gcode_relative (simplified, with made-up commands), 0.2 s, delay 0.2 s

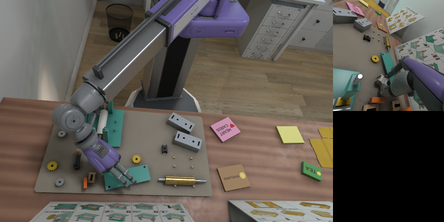R 596 -450 39, 0 0 -100, 67 74 0, 56, tips 20 36 122, 21 63 123, 4 150 97, -18 141 93, -17 29 64. Base. Camera 885 -457 766, -52 28 -81, 23 96 18

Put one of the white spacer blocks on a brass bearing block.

G91 G1 X0.4 Y-1.0 Z32.7 A0.0 B0.0 C0.0 S41.1
